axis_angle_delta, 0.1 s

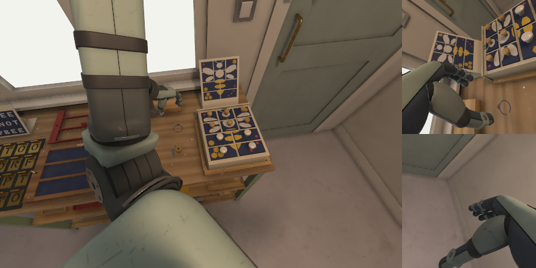R 430 -357 358, 0 0 -100, 100 0 0, 81, tips 13 -10 103, 18 89 104, 3 90 105, -11 90 102. L 294 417 237, 0 2 -100, -100 -4 0, 60, tips 13 -3 104, 20 -75 106, 5 -75 105, -9 -34 55. Base. Head 47 58. Camera 101 50 712, 36 38 -85, 73 -69 0

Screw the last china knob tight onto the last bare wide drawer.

right position: -0.1 0.0 0.1; rotation: 0.24 -0.97 -0.07 0.1
left position: -2.0 3.1 0.6; rotation: 0.00 0.00 1.00 15.5; gripper: 6.0; thumb: 0.0 0.0 0.0; index: 0.0 -0.1 0.0; middle: 0.0 0.0 0.0; ring: 0.0 0.0 0.0
base: 0.0 0.0 0.0
head: -0.1 0.0
